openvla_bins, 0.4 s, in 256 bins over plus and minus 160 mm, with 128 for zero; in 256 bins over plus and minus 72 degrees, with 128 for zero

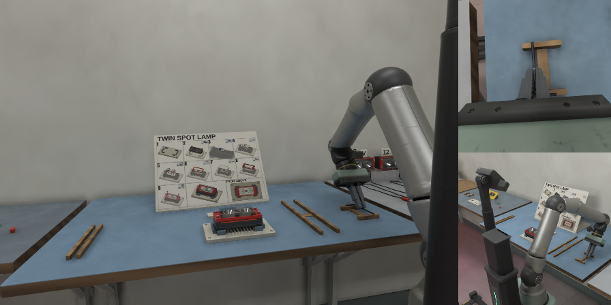R 434 173 862, 12 88 -45, -98 5 -17, 4. Base. Camera 318, -3 -99 -13

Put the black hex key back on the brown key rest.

128 129 128 128 128 128 43 128 128 128
